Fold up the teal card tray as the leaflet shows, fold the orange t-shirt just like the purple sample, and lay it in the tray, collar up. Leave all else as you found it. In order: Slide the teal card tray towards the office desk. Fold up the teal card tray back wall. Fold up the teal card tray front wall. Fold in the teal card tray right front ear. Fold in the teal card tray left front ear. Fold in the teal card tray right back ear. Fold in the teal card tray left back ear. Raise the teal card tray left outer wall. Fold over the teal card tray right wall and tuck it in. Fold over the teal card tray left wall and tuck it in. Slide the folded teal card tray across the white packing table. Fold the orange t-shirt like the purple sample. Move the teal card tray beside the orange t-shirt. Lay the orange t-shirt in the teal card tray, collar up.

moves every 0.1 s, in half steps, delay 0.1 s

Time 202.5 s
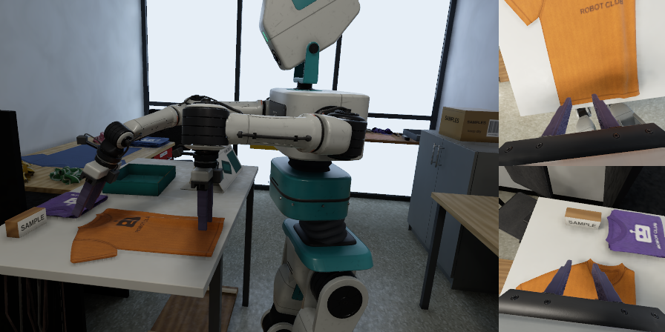C514 R379606502453588506513501599050e457532555 L473608489500600500513500599050e480527415

R503520494 L500520504
R507542491 L501540508
R507550493 L501546506
R502546496 L500544504
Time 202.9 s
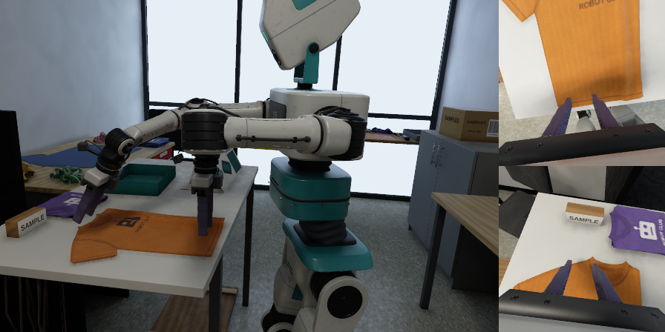C514 R380612500453588506513501599050e457535554 L473614490501600500514500599050e480529417

R500538500 L500536500
R500528500 L500526500
R500520500 L500520500
R500514500 L500514500
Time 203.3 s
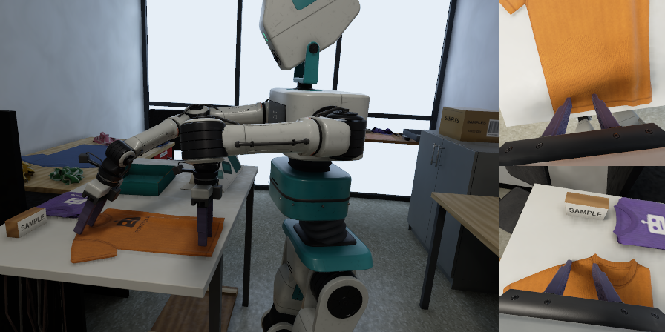C514 R380619500453588506513501599050e458539552 L473621490501600500513500599050e479534418

R500510500 L500510500
R500506500 L500508500
hold
hold
hold
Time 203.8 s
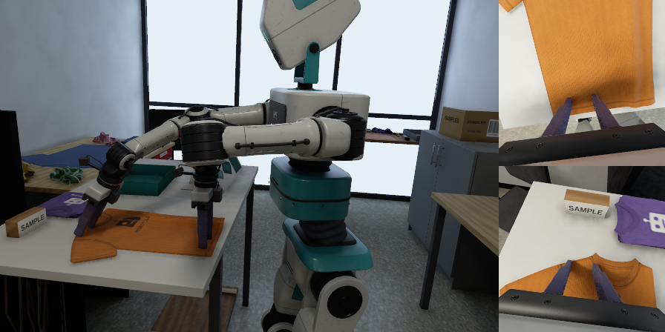C514 R380621500453588506513501599050e458541552 L473622490500600500513500599050e479535418

R502502504500500500490 L502506504500500500490
R501504508500500500490 L501506508500500500490
R501502510500500500490 L503506510500500500490
R501502512 L503506512
R499504512500500498490 L503506510500500498490
